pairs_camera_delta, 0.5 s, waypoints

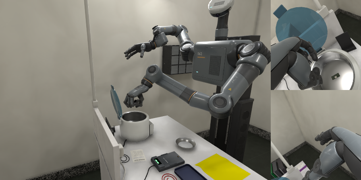R -10 -223 1031, -48 74 -47, -83 -22 51, 96, tips 17 -13 122, 29 106 124, 6 107 125, -18 107 121. L -8 98 876, -4 97 23, 91 -6 42, 7, tips 18 -29 107, 25 -62 108, 6 -43 74, -13 -40 67. Camera 484, -2 -97 -25

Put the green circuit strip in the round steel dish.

R: position x=+0 y=+0 z=-1 rotation rx=+0.0 ry=+0.0 rz=+0.0 | L: position x=+1 y=+33 z=+8 rotation rx=+0.0 ry=+0.0 rz=-0.2 grip=+3 thumb thumb_x=+0 thumb_y=+2 thumb_z=+1 index index_x=+0 index_y=-3 index_z=+0 middle middle_x=+0 middle_y=+0 middle_z=+1 ring ring_x=+0 ring_y=+0 ring_z=+0
